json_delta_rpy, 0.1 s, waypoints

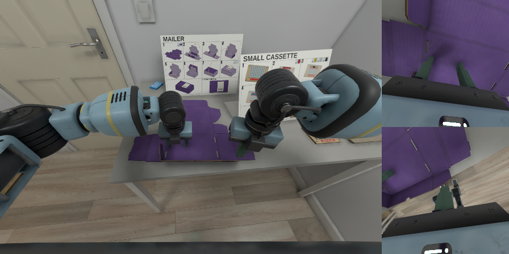R 417 -152 106, -1 5 -100, -21 -98 -5, 0. L 513 50 16, 12 -1 -99, 1 -100 1, 56. Base. Camera 215 0 449, 67 0 -74, 0 -100 0

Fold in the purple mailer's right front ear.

{"right": {"position": {"x": -25.5, "y": 0.9, "z": -35.2}, "rotation": {"roll": -3.0, "pitch": -0.2, "yaw": 11.5}}, "left": {"position": {"x": 0.0, "y": 0.1, "z": -13.8}, "rotation": {"roll": -0.5, "pitch": 0.6, "yaw": -0.1}}, "base": {"forward": 0.2, "left": 0.3, "turn_left": 0.0}}
